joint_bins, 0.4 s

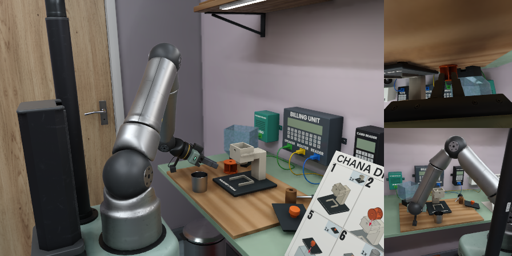R joints -48 43 14 114 -99 63 -28, 460 363 53, 85 -16 -51, 19 98 1, 14. Torso joints 532. Camera -105 -712 505, 39 89 -24, 91 -41 -3

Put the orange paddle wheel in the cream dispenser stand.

136 136 121 120 113 118 129 32 128
